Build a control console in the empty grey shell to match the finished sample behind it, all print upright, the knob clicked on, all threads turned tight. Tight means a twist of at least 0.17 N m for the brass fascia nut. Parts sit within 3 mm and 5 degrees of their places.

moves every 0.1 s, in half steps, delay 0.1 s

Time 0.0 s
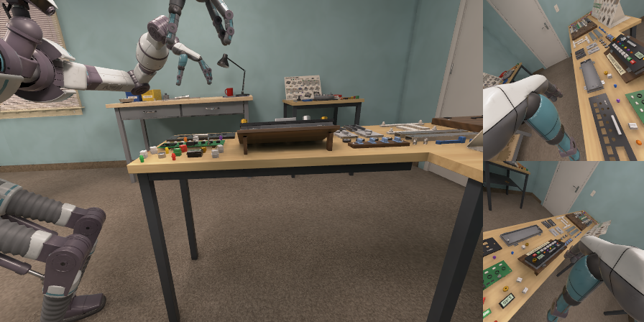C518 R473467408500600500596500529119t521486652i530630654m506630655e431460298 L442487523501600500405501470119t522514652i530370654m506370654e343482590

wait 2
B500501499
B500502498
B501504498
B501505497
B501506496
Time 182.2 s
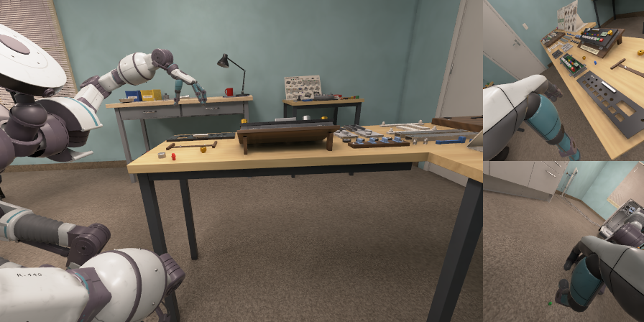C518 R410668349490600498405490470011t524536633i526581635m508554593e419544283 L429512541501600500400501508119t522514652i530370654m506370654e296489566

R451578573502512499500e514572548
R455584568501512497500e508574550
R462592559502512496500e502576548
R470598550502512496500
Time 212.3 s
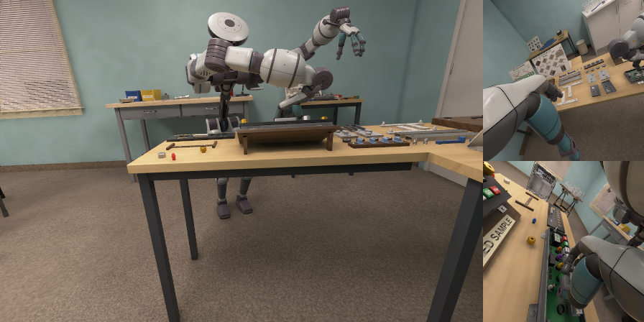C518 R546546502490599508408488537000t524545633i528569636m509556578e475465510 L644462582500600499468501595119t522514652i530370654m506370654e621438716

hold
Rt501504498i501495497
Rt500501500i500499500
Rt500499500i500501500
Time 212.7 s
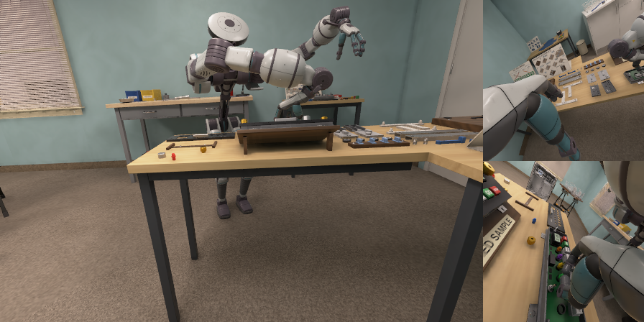C518 R546546502490599508408488537000t524544633i527569636m509556578e475465510 L644462582500600499468501595119t522514652i530370654m506370654e621438716

hold
Rt500498500i500502500
Rt500498500i500502500
Rt500496500i500505500m500499502
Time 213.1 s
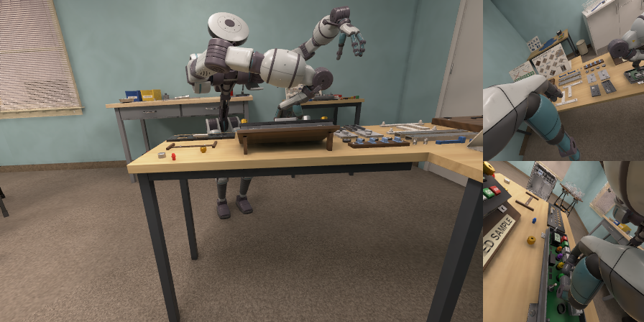C518 R546546502490599508408488537000t524543633i527570636m509556578e475465510 L645462582500600499468501595119t522514652i530370654m506370654e621438716

Rt500496500i499506499m500499507
Rt500498500
Rm500500507
R500496500t500501500m500500507
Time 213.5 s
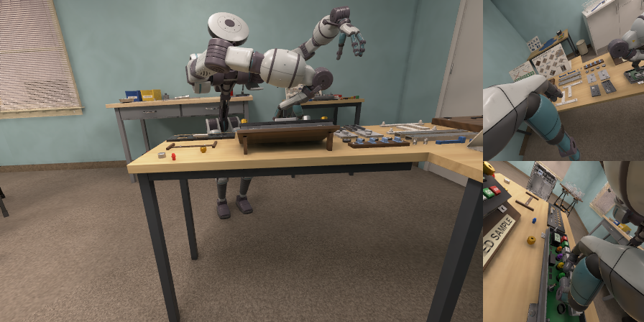C518 R546546502490599508408488537006t524540633i526576635m509555585e475465510 L645462582500600499468501595119t522514652i530370654m506370654e621438716

R500486500m500500507
R493472497m500499505e496470500
R476460489499502498500m500500502e481434500
R451458479497502499500m500500501e466414498
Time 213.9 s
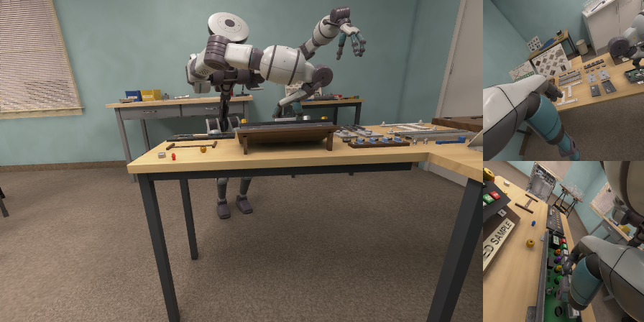C518 R545542502490599507408488537005t524540633i526576635m509554592e475462510 L645462582500600499468501595119t522514652i530370654m506370654e621438716

R418472464496504498500e435424487
R395490453498504497500e404454475
R386498446498504497500e390474472
R382504447498504497500e390484475
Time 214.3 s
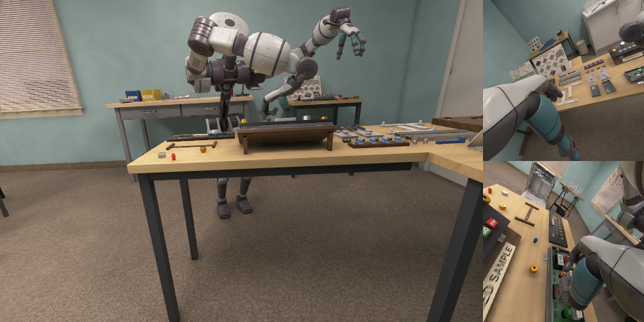C518 R526537494493600505409491540005t524540633i526576635m509555592e461447508 L645462582500600499468501595119t522514652i530370654m506370654e621437716

R384500447496506498500e394484482
R392502452496504498500e403488488
R409510460e418496493
R433512469498502501500e443502496
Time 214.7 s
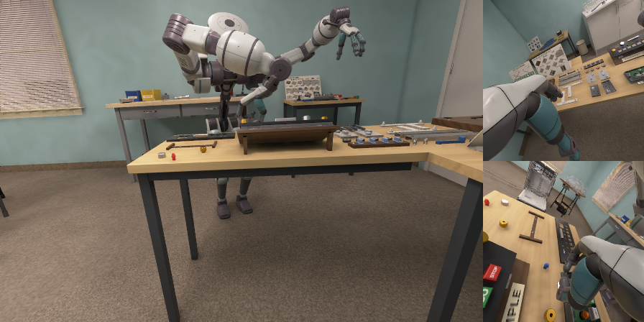C518 R505538484495600503410495543005t524540633i526576635m509555593e437443504 L644462582500600499468501595119t522514652i530370654m506370654e621438716

R463518483e473504498
R487516494
R500506500500500500500
hold
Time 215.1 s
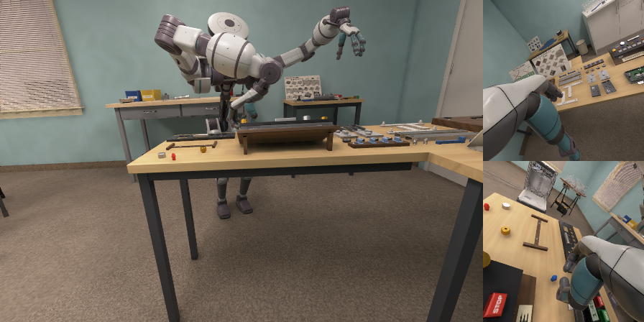C518 R495541480495600502410495543005t524540633i526576635m509555593e429444503 L645462582500600499468501595119t522514652i530370654m506370654e621438716

hold
hold
hold
R497506495t500499500i500501500
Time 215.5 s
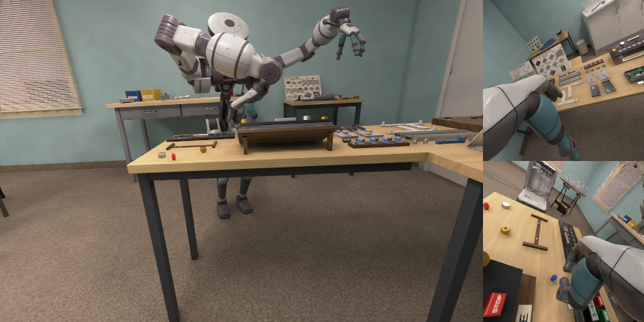C518 R495541480496600502410495543005t524540633i526576635m509555593e429444503 L644462582500600499468501595119t522514652i530370654m506370654e621438716

R490514492t500495500i499504500
R487528491
R486536490
R491530494i500501500
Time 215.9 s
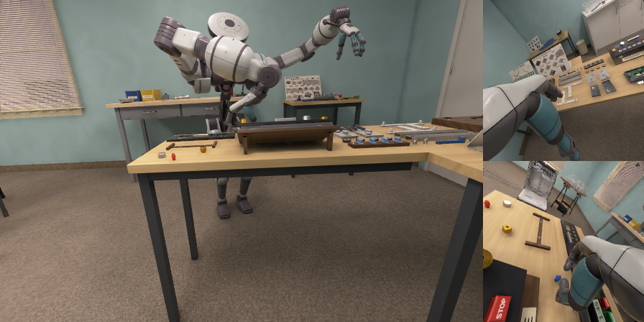C518 R493545478496600502410495544010t524536633i526580635m509555593e429446502 L644462582500600499468501595119t522514652i530370654m506370654e621438716

R496520498
hold
hold
hold
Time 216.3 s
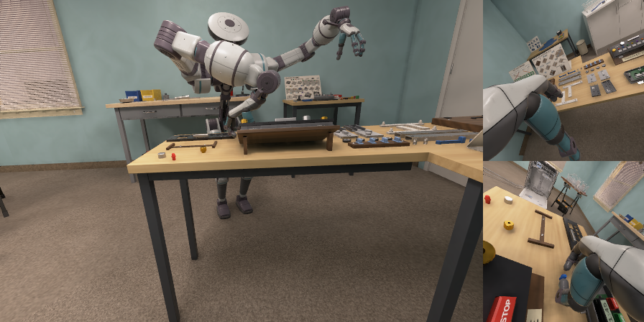C518 R492549478495600502410495543011t524536633i526580635m509555593e428449502 L645462582500600499468501595119t522514652i530370654m506370654e621438716

Rt500503500i500496500
Rt500505500i500495500
Ri501495500
Ri501495500
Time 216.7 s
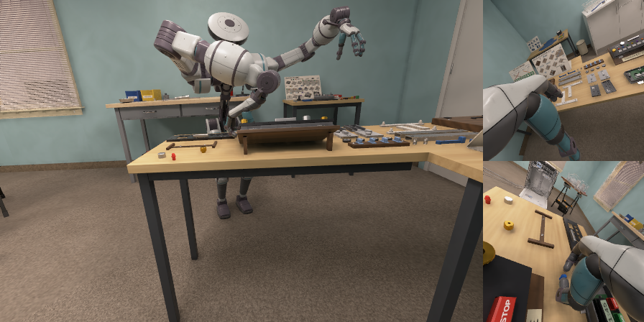C518 R492549478496600502410495543006t524539633i526577636m509555593e428449502 L645462582500600499468501595119t522514652i530370654m506370654e621438716

Rt500502500i501495500
Rt500502500i500495500
Rt500503500i500495500
Rt500504500i500495500
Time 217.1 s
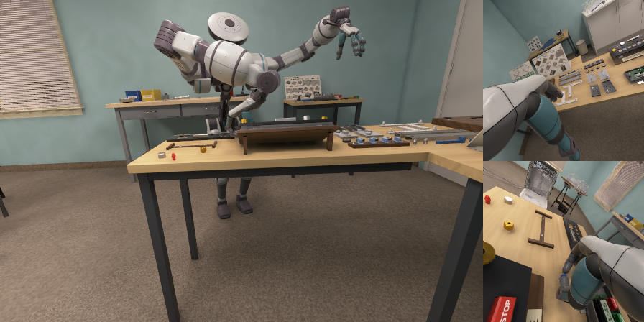C518 R492549478496600502410495543001t524542633i527571636m509555593e428449502 L645462582500600499468501595119t522514652i530370654m506370654e621438716

Rt500504500i501495500
Rt500499500i500499500
Rt501502499i501497498m500500499
R500502500501500502500t501504497i501495496m500500496
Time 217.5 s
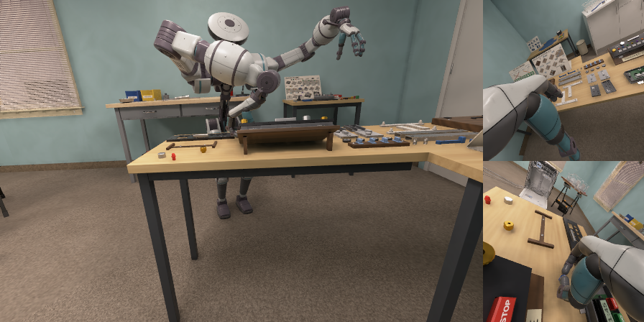C518 R492548478496600502410495543000t524543634i527568636m509555593e428449502 L644462582500600499468501595119t522514652i530370654m506370654e621438716

Rt501507497i501494496
Rm500500496
Ri501493497m500500496
Rt501508497m500500496
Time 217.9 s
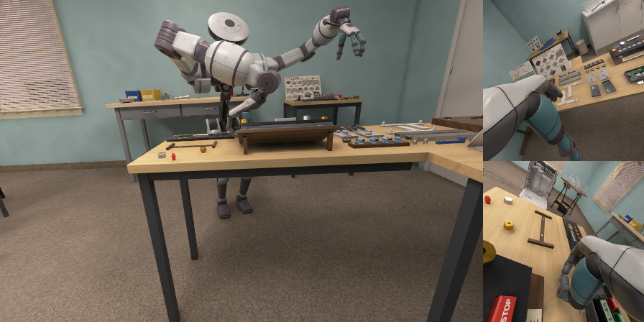C518 R492549478495600502410494543000t524543633i527568636m509555589e429449502 L645462582500600499468501595119t522514652i530370654m506370654e621438716

Rm500500496
hold
Rm500500496
R500494500
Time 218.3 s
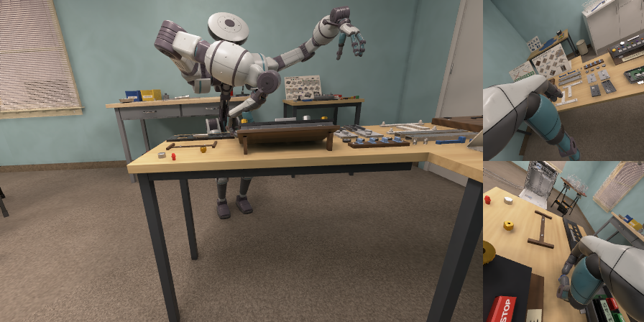C518 R492549478495600502410494543000t524543633i527568636m509555584e429449502 L645462582500600499468501595119t522514652i530370654m506370654e621438716

R500484500m500500496
R504460502
R510432505e504458510
R535426514501498502500e524460511
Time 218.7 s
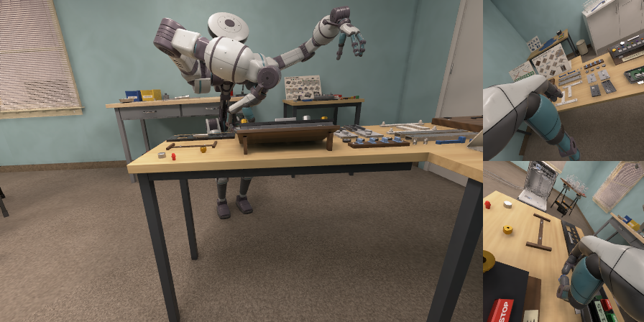C518 R493542478495600502410494544000t524543634i527568636m509555579e428447502 L644462582500600499468501595119t522514652i530370654m506370654e621438716

R569444527e557478509
R594474538502498503500e579494509
R604490538e596504510
R607500542502498503500
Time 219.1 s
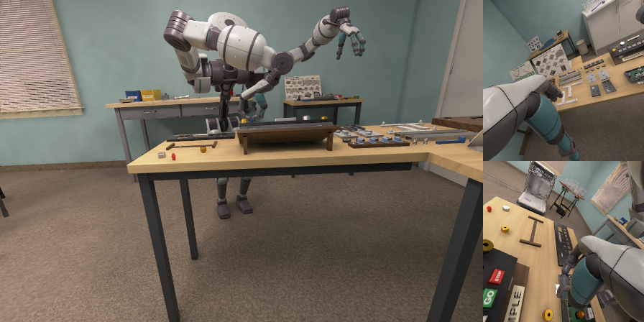C518 R508532484493600503410493542000t524543634i527568636m509555579e439441504 L645462582500600499468501595119t522514652i530370654m506370654e621438716

R605502543
R603502544501498502500
R604500541501498502500e602518528
R604506541499498503500e602524530
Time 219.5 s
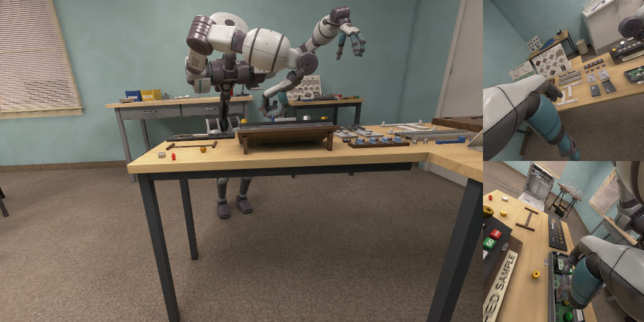C518 R531532493491600504409490541000t524543634i527568636m509555579e460445508 L644462582500600500468500595119t522514652i530370654m506370654e622438716

R604512541501498502500e594552529
R585530534e574558524
R552548519500500500500e550556516
R522550509e522548505
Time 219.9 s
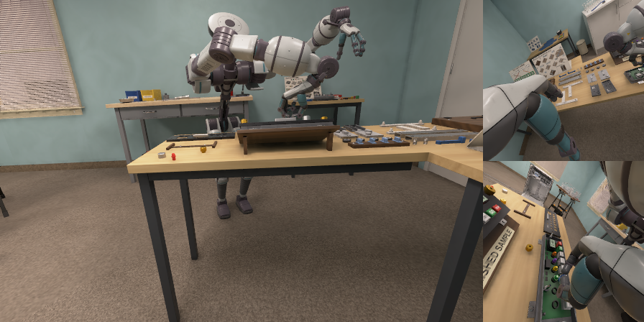C518 R551536501489599505409488540000t524543634i527568636m509555579e481454514 L645462582500600499468500595119t522514652i530370654m506370654e621438716

R507536503e504530500
R500516500e499510498
Re496502498
hold
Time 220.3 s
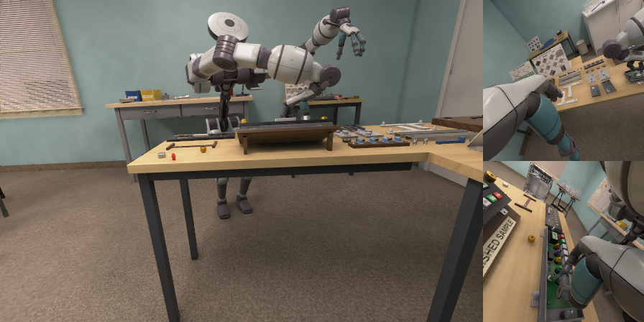C518 R553543501489599505409488540000t524543634i527568636m509555579e484461515 L644462582500600499468501595119t522514652i530370654m506370654e621438716

R500500500
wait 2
R500502500
R500504500502500499500
R500504500
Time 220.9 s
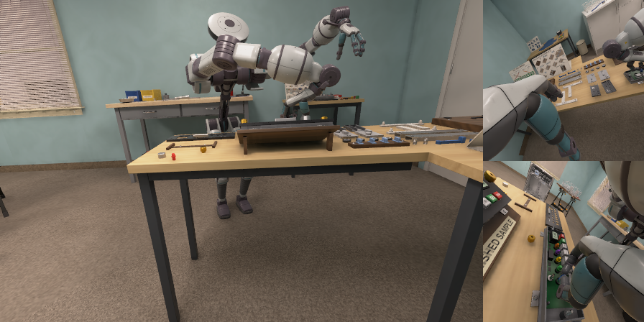C518 R553543502489599505409488540000t524543634i527568636m509555579e484462515 L644462582500600499468501595119t522514652i530370654m506370654e621438716

R499504498
R500504500
R500504500
R500504500
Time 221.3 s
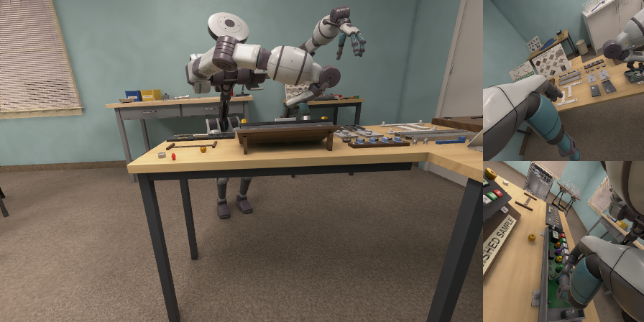C518 R553544501490599505409488540000t524543634i527568636m509555579e484462515 L644462582500600499468501595119t522514652i530370654m506370654e621438716

R500504500
R500504500
R500504500
R500506500
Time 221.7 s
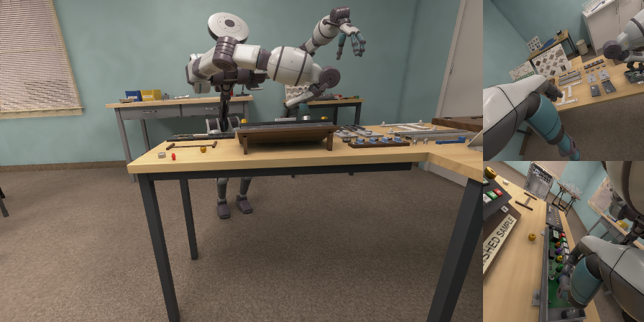C518 R553544501490599505409488540000t524543634i527568636m509555579e484463515 L644462582500600499468501595119t522514652i530370654m506370654e621438716

R500508500
R500506500
R500504500
hold
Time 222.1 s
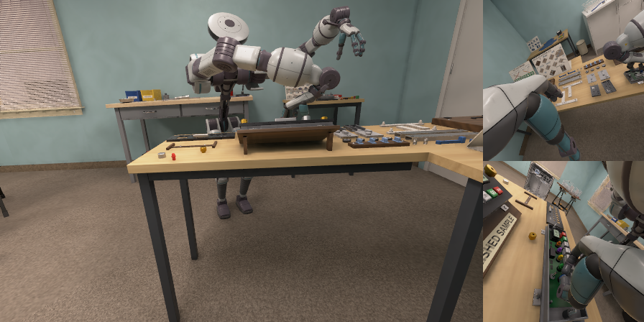C518 R553546501490599505409488540000t524543634i527568636m509555579e484463515 L644462582500600499468501595119t522514652i530370654m506370654e621438716

hold
Rt500503499i501496498
Rt500500499i500499500
Rt500499500i500501500
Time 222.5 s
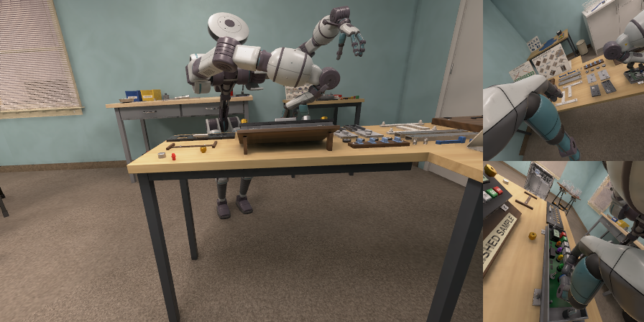C518 R553546501490599505409488540000t524543634i527568636m509555579e484463515 L644462582500600499468501595119t522514652i530370654m506370654e621438716

hold
R502502499t500498500i500502500
Rt500498500i500502500
Rt500495500i499505500m500500501
